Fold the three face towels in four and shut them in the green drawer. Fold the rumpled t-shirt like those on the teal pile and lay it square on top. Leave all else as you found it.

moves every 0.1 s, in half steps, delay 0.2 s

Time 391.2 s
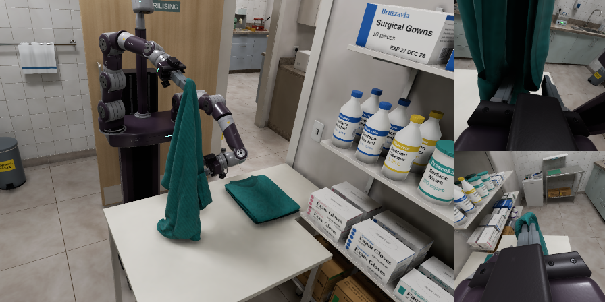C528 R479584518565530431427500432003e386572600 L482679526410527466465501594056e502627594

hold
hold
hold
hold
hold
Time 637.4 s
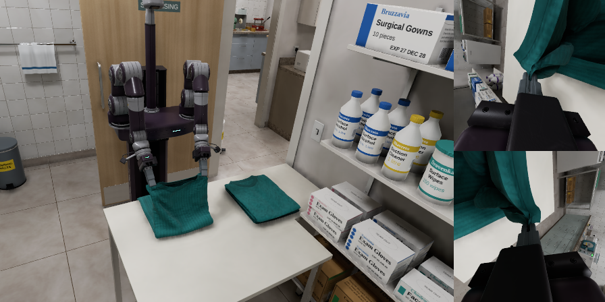C528 R446699523540567438534426442004e413594575 L499700552517565426467574558004e481598621

R515498476 L515496476 B484500500
R515496474 L517496475 B484500499
R515498472 L517498475 B483500499
R515498472 L515498472 B483500500
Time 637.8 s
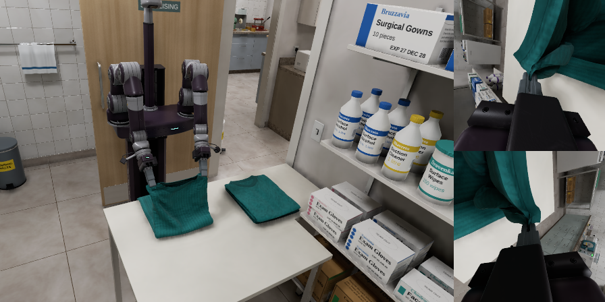C528 R447699523540567438534426442004e410596580 L499700552517566426467574558004e479601625

R515496474 L515496472 B483500500
R515496474 L517496475 B483500500
R515498472 L517498475 B483500500
R517498473 L517498475 B483500500
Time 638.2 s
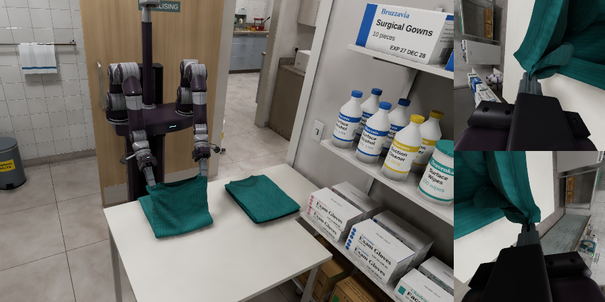C528 R446699523540567438534426442004e408597583 L498700552517566426467574558004e477602628

R517498475 L515496474 B484500500
R515498476 L515498476 B484500500
R515496474 L515498474 B484500500
R512498478 L515498476 B485500500
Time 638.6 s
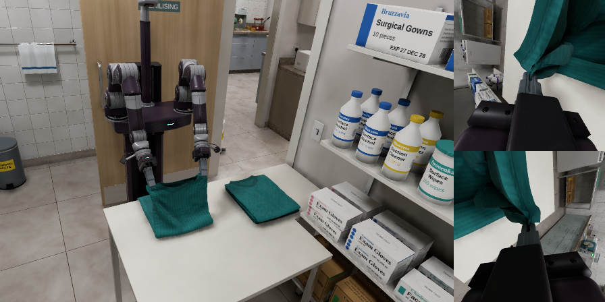C528 R446699523540567438534426442004e405600587 L498700552517566426467574558004e475605632

R512496478 L514496478 B486500500
R512498478 L514498478 B486500500
R512496480 L512496480 B487500500
R512498482 L512498482 B487500500
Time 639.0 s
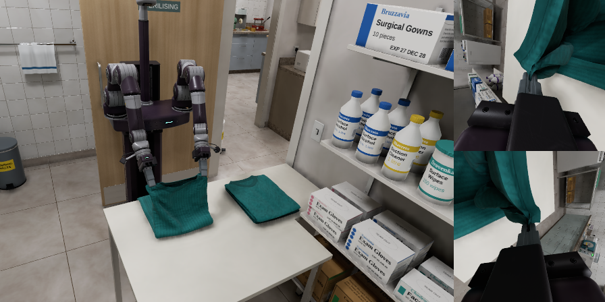C528 R446699523540567438534426442004e403602591 L498700552517566426467574558004e473607635

R512496482 L511496484 B488500500
R509498483 L511498486 B489500500
R509496485 L509496485 B490500500
R508498487 L509498485 B491500500
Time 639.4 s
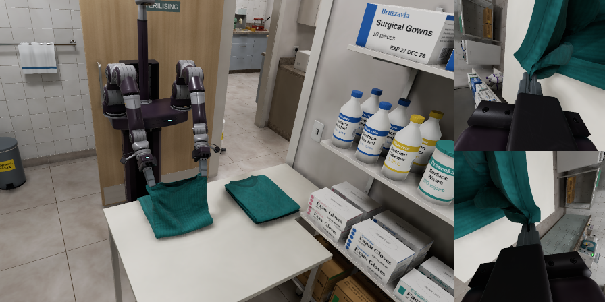C528 R446699523540567438534426442004e402603593 L498700552517566426467574558004e472609637

R506498489 L506498489 B492500500
R506498489 L506498491 B493500500
R503498493 L505498493 B495500500
R503496494 L505496493 B496500500
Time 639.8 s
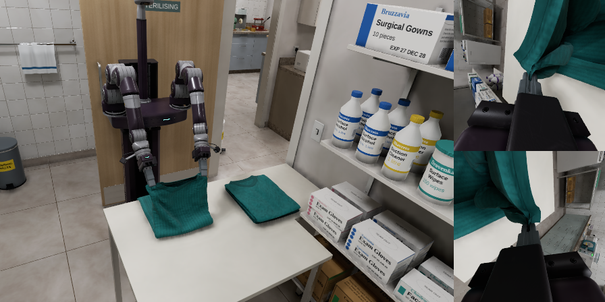C528 R446699523540567438534426442004e400605595 L498700552517566426467574558004e471610639

R503496494 L503496494 B496500500
R502498498
L500498502
hold
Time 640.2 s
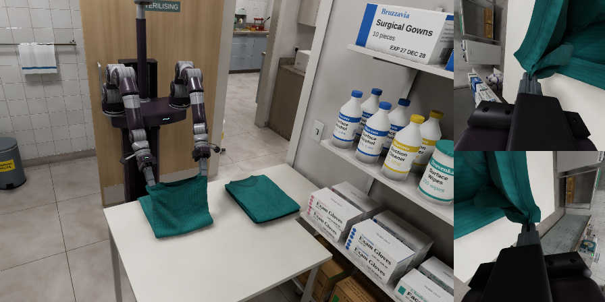C528 R446699523540567438534426442004e400606596 L498700552517566426467574558004e471611639

R500498500
hold
hold
hold
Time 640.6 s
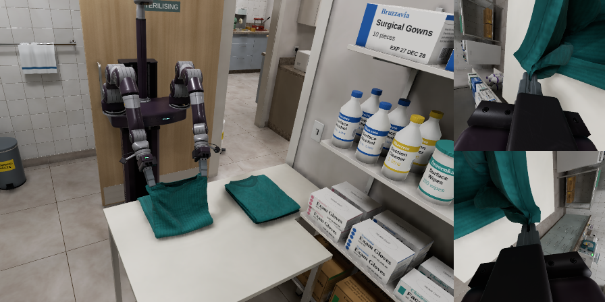C528 R446699523540567438534426442004e400606596 L498700552517565426467574558004e471611639

hold
hold
R499498504 L497498504
R494500511496500499500 L494500511496500497500
R488500520494500497500 L488500520494498497500
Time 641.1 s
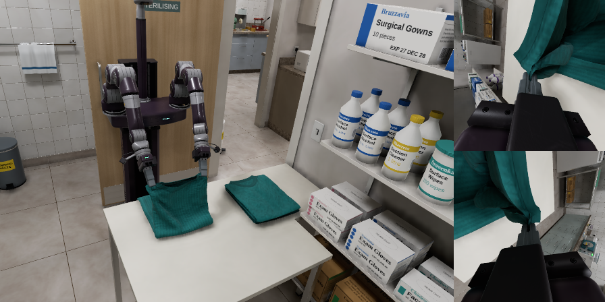C528 R446699523540567438534426442004e400606596 L498700552517565426467574558004e471611639

R482500531493500495500 L482500531493498495500
R477502538491500494500 L478502541493498493500
R476504542491500494500 L478502543491498492500
R476504542491500494500 L478504543491498494500
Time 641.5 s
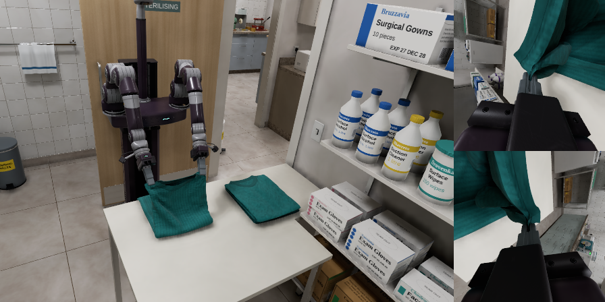C528 R444700527542564436532423445004e399605598 L496700556519563425468577556004e469611642

R478506541491500496500 L478506539491498494500
R478508539491500496500 L478506539491496492500
R479508537491502494500 L478508539491496492500
R479510537493502495500 L478510539493496493500
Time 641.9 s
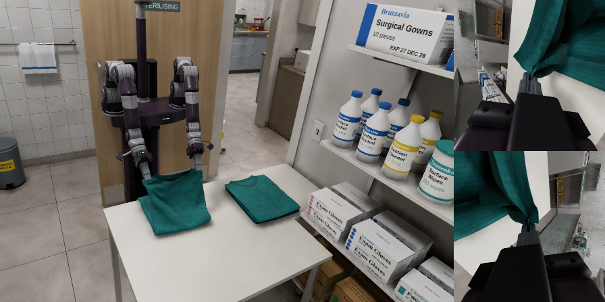C528 R438701537544557431529418451004e398605600 L491702566524556421471582550004e465610646

R479514537493500495500 L479514537493496493500
R479520537493500497500 L479518535493496495500
R479524535493500497500 L481524535495498495500
R481526535494500497500 L481528535495498495500
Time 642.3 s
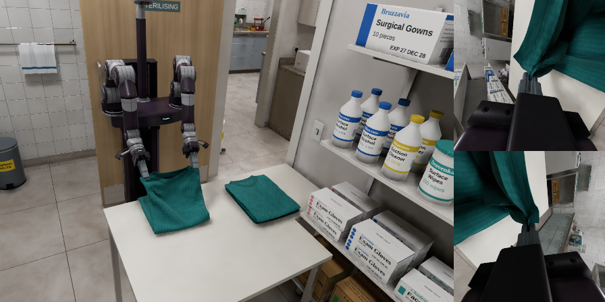C528 R434704544545553428526415454004e398607601 L487704573529552419474585545004e462611647

R481530535494500497500 L482530533495496495500
R482532533493500497500 L482530531495496495500
R485530528493500497500 L482530529495496495500
R485532526494500497500 L485532528495496495500
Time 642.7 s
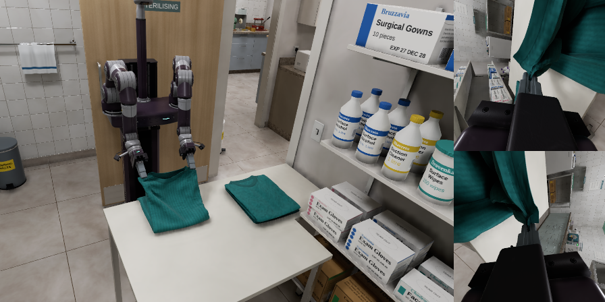C528 R430711552547548426524412459004e399616600 L482711581533547418476588541004e459618645

R485534526496500497500 L485534526495496495500
R485536526496500497500 L485536526497496495500
R487536524496500497500 L485538526497496495500
R487538524496500497500 L488540522
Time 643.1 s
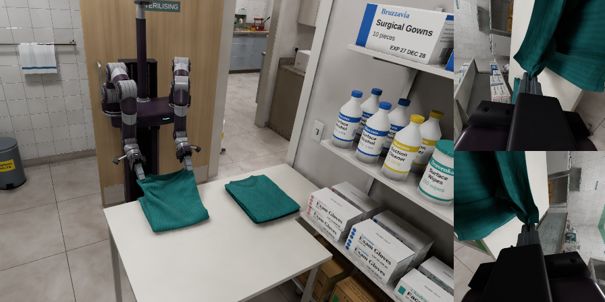C528 R426718557547544424522410462004e401626598 L479719586537544418478590538004e455626643

R488540522496500497500 L490540521496496497500
R491542517496500497500 L490542519496496497500
R491542515496500499500 L493542515
R494542511 L494542511498498498500
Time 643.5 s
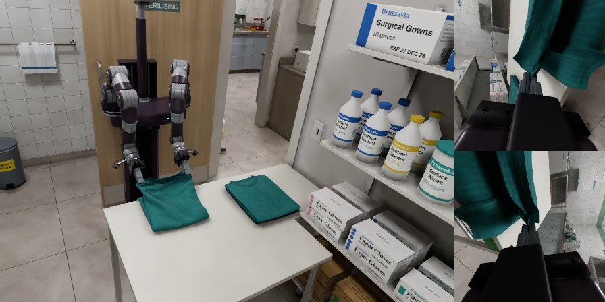C528 R424728562548542423521409464004e402637598 L476728591540541418479591535004e452637642

R494544511 L494544511500498498500
R494542509 L496542509500498498500
R497534507 L497534507
R499522506 L497522506
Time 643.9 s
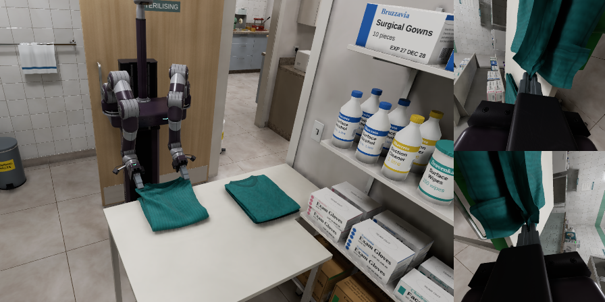C528 R423736563548540422520409465004e402646598 L475737593542540419480592535004e450645641

R499510506 L499510504
hold
hold
hold
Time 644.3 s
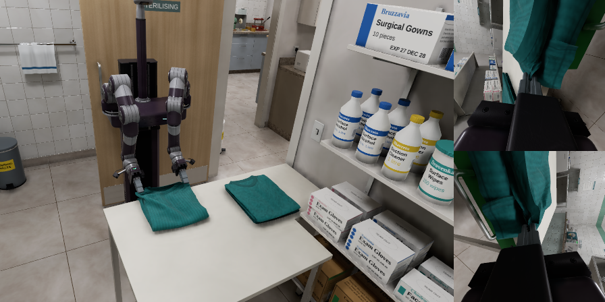C528 R422742564548541422521409465004e402651598 L475742594542540419480592535004e450650640

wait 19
R498490502 L497492506500498500500
R498482502 L496484509
R497476504498502500500 L496476511500498498500
R497476506 L493476513500496498500
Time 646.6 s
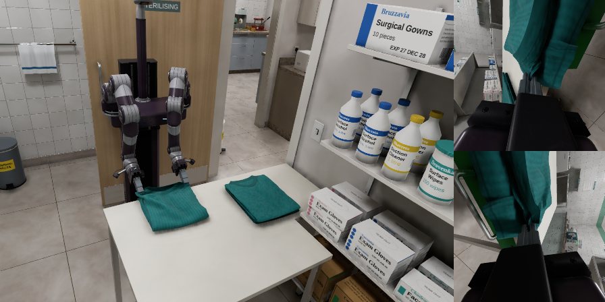C528 R422741565548541423521409465004e402650598 L474742594543541419479591535004e449649641

R494486511496502497500 L490486519496498497500
R490500519 L490500521494500497500
R491510517494500497500 L490510519494500497500
R493518513493500497500 L493516513494498497500
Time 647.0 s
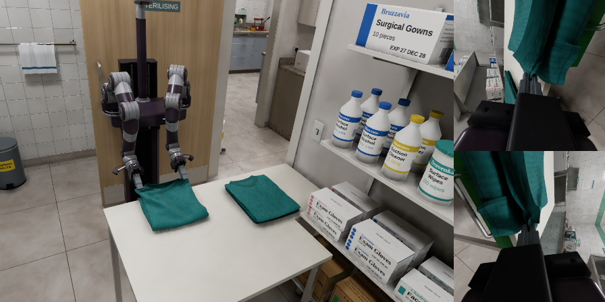C528 R421738566548540422520408465004e402648599 L473738597544540420480592535004e447646641

R497524507 L497524507494500497500
R497524506494500497500 L497526506494500497500
R499520504 L499520504
R499514504 L500514502498500500500
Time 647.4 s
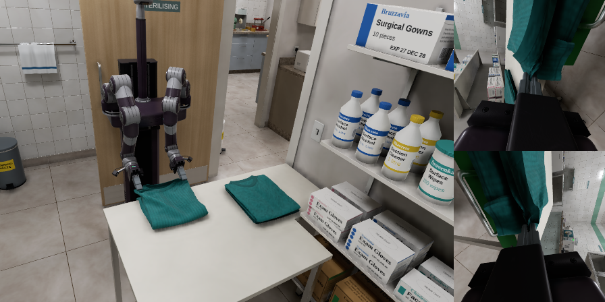C528 R420741568548536420518407469004e402655600 L471742599545536419482593532004e444653642

L500506502498500500500
R500500502
hold
hold
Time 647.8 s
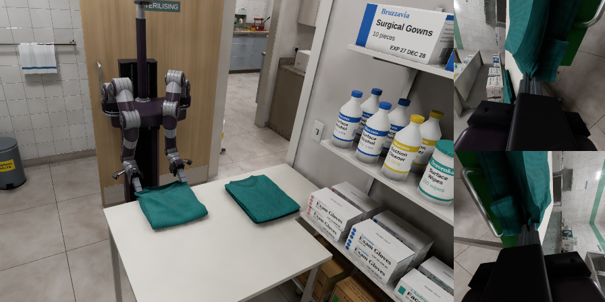C528 R420745569549535420517406470004e402659601 L471746600546535418482594530004e444657642

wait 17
R500498498 L502498500 B499500500
R503498496 L503498496 B497500500
R505498495 L505498495 B495500500
R506498491 L505498493 B494500500
R506498489 L506498489 B492500500
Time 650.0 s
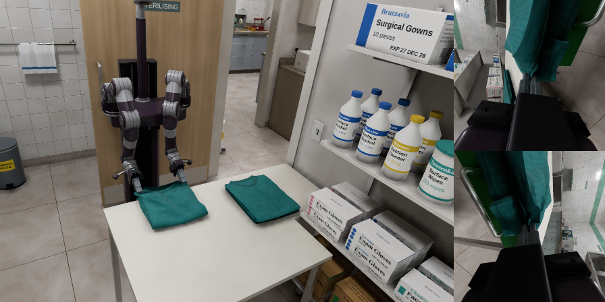C528 R420745568549535420517406470004e402659601 L471746599546535418482594530004e444657643

R509498485 L509498483 B490500500
R512498482 L512498482 B489500500
R512498480 L512498482 B488500500
R512498480 L514498480 B487500499
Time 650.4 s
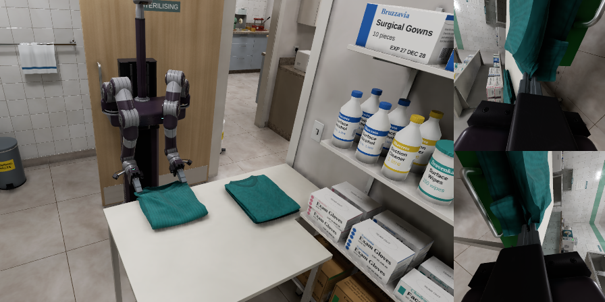C528 R420745568549535420517406470004e400658603 L471746599546535418482594530004e444657645

R514498478 L514498478 B486500499
R515498474 L515498476 B485500500
R515498476 L517498475 B485500500
R515496474 L515498474 B484500500
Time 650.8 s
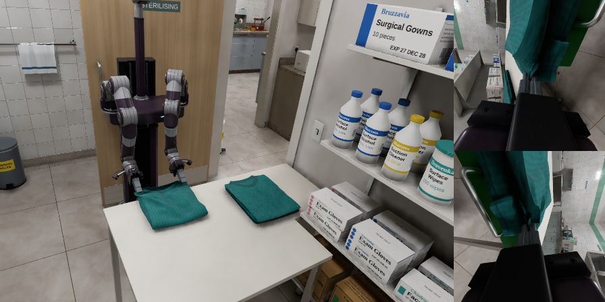C528 R420745568549534420517406470004e397657608 L471746599546535418483594530004e444657649

R515498472 L517498475 B484500500
R515498474 L515498474 B484500500
R517498475 L515498474 B484500500
R517498477 L517498477 B484500500
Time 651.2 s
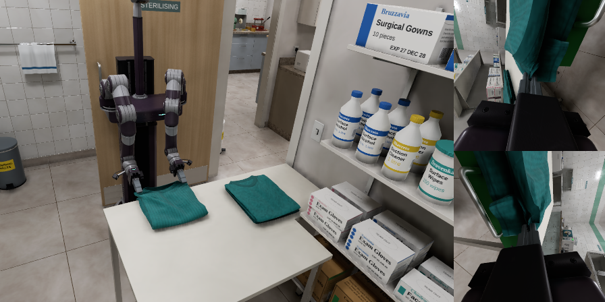C528 R420745568549534420517406470004e394657611 L472746599546534418483594530004e444657653

R515498476 L515498476 B485501499
R515498476 L515498476 B486501499
R514498478 L514498478 B486500500
R512498480 L512498480 B487500500
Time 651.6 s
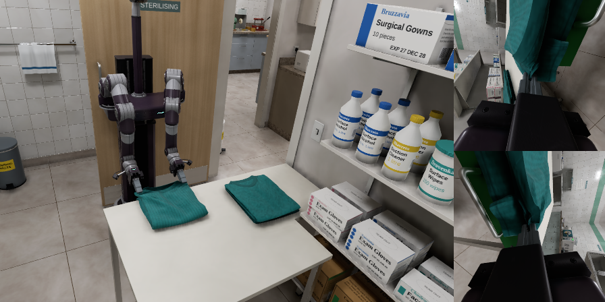C528 R420745568548534420517406470004e391657616 L471746599546534418483594530004e443658657

R510496481 L509496483 B489500500
R509498485 L509496485 B490500500
R508498487 L510498488 B491500500
R506498489 L508498491 B493500500
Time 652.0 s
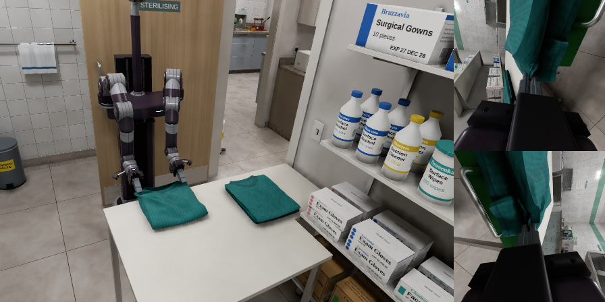C528 R420745568548534420517406470004e388657620 L471745599546534418483594530004e442659662

R505498493 L505498493 B495500500
R503498496 B497500500
B498500500
L500498500
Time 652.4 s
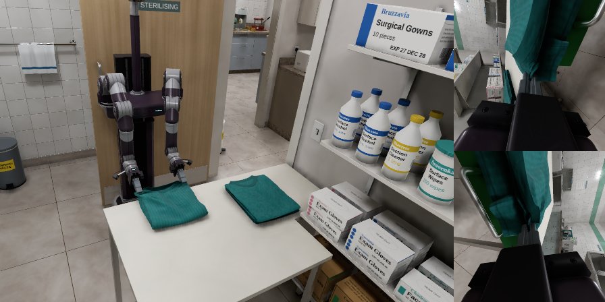C528 R420745568548534420517406470004e387657622 L472746599545534418483594530004e442659664

R500498502498500500500
hold
hold
hold
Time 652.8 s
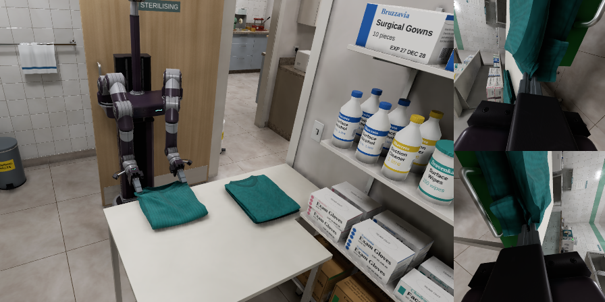C528 R420745568548534419517406470004e387657622 L472746599545535418483594530004e442659664

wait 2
R500496502498500500540 L500496502498500500540
R500492502498500500540 L500492502498500500540
R499490504500500500540 L500490502498500500540
R499488504498500500517 L499488504498500498517
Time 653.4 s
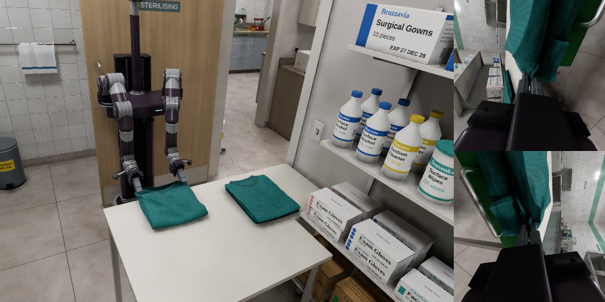C528 R420744568548534419517406471038e387657622 L472745599545534418483594529038e442659664

R499488504 L499486504
R497486504 L499486504498500500500
R497486506496500497500 L497488506496500497500
R494486509493502497500 L494486509495498495500
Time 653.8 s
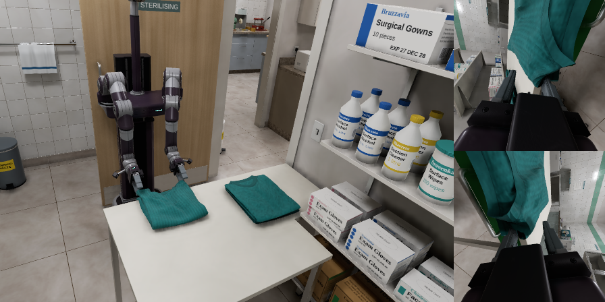C528 R420743569548533419517406472055e387656622 L471743600546533417484594529055e442657664

R493488513493502497500 L492488513493498495500
R493490517493502497500 L491490517493498497500
R490494519493502497500 L490494519493498497500
R490496522491500494500 L488496520491500494500
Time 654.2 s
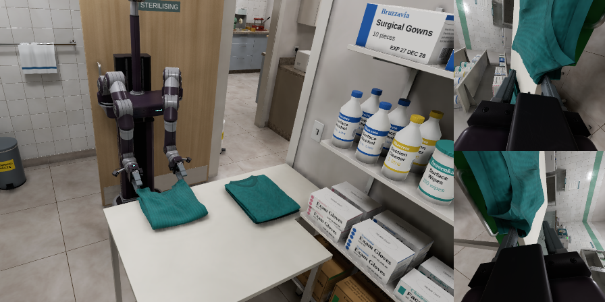C528 R419740571548528417514404475055e387655623 L470741602547528417486596525055e440657664

R489498524491500494500 L486498522491500494500
R489500524491500494500 L484500521491500494500
R491500525491500494500 L484500521491500494500
R493500525491500496500 L484500519491500494500
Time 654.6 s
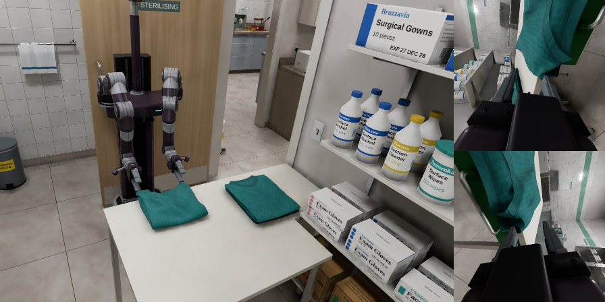C528 R416740575549521415511402481055e387658625 L467740606549522415489598519055e438660666

R496504524491500496500 L485504515491500496500
R496508522491500494500 L485508514491500496500
R495506517493500495500 L488506512493500495500
R495504513494500497500 L492504509494500497500
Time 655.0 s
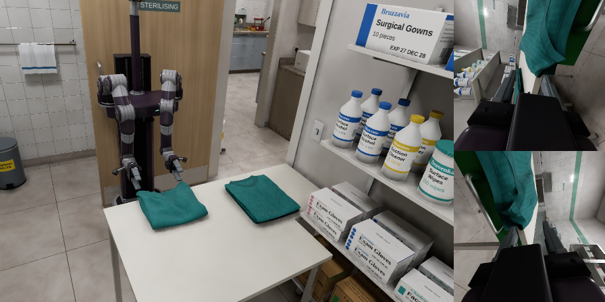C528 R415741580549514414507401488055e388664628 L464741609549514414493599512055e435664667

R499502508 L495502505
hold
hold
hold
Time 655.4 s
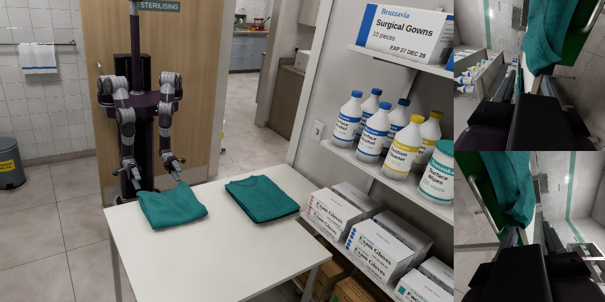C528 R415742582550510414505401491055e388668630 L462742611550510414495599509055e433668668

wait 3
R500504500500500500539 L500504500500500498539
R502510498 L498510500498500498500
R504514499498500500500 L496516497
R505518497 L496520497496500499500
R505520497498500498500 L498520498496500497500
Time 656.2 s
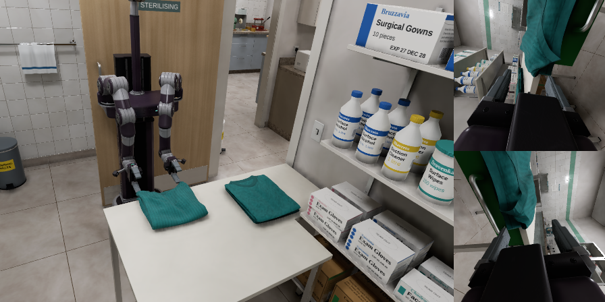C528 R415743582550510414505401491094e388669630 L462744610550510414495600509088e433670669

R505520497 L498520498
R507516493 L499518494498500500500
R508514489 L502516490498500500500
R510512488 L507514487
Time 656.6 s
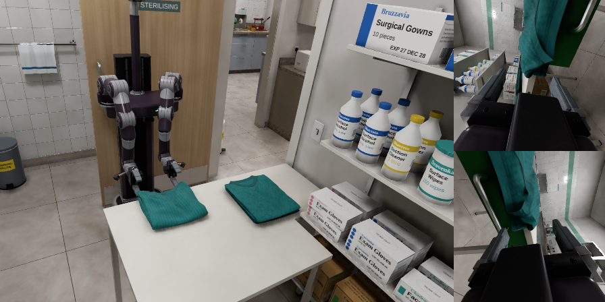C528 R416748581550509414504400492094e387675631 L462749609550507414497600506094e432678670

R510514488 L507512485498500498500
R508510489 L507510487
R505506493 L503508493
hold
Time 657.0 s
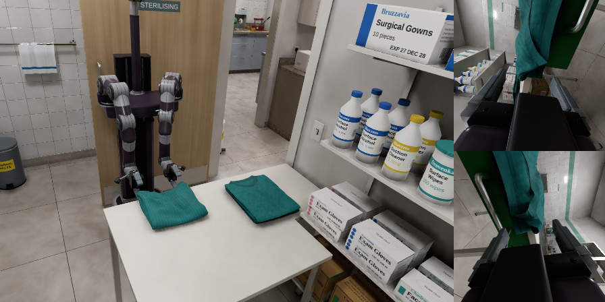C528 R419752578550509414504400492094e387679631 L463752606550505414498600505094e433683670

hold
L500498502
hold
L500498500
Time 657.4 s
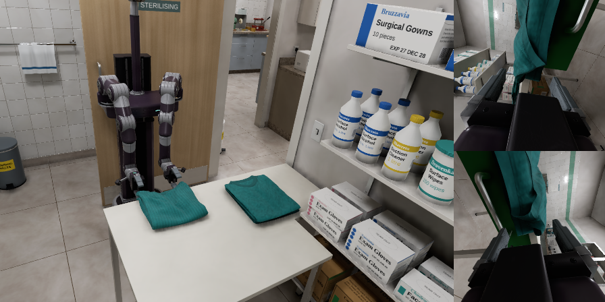C528 R419752577550509414504400492094e387679631 L463753605550505414498600505094e433683670

R503500496 L503498496
R506500491 L506498491
R509500485 L509498485
R512498482498500500500 L511498484
R512498480 L512498482500502502500
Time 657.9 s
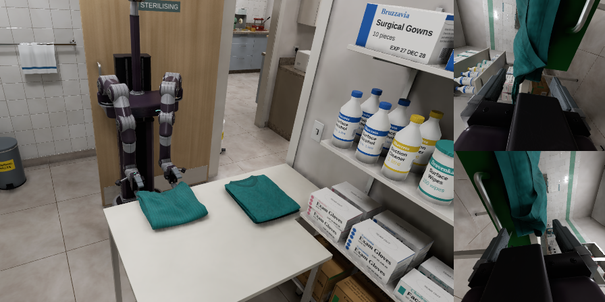C528 R420752576550509414504400492094e387679631 L464753604550505414498600505094e434684670

R512500482 L512498480
R512498480 L512500482
R512500480 L512498482
R512500480498500500500 L512498482
